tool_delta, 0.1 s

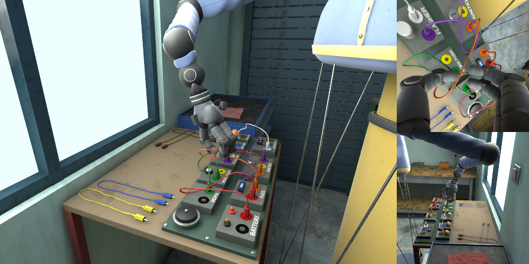R 74 336 672, 35 93 -14, 49 -31 -81, 18, tips 0 -21 159, 15 19 160, -15 20 160. Base. Camera 453, 0 36 93, 100 -1 0

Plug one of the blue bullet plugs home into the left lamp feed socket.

R461487497490503529501t500500500i500500500m500500500 B500500500
